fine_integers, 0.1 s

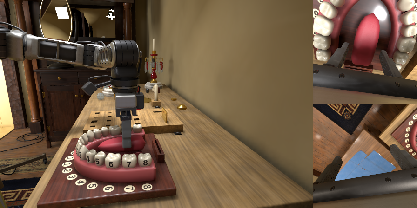R 395 -81 287, 0 0 -100, 0 100 0, 110. L 493 278 81, 0 0 -100, -61 79 0, 70. Base. Camera 779 -109 298, -44 86 -26, 89 46 1
39547,-8138,28732,-3,-31410,-6,11000,49265,27759,8123,10126,-29726,-39,6991,0,0,0

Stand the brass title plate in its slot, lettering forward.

39535,-8142,28738,-4,-31413,-7,11000,49169,28648,10723,8688,-30179,-40,6991,-4,-3,0
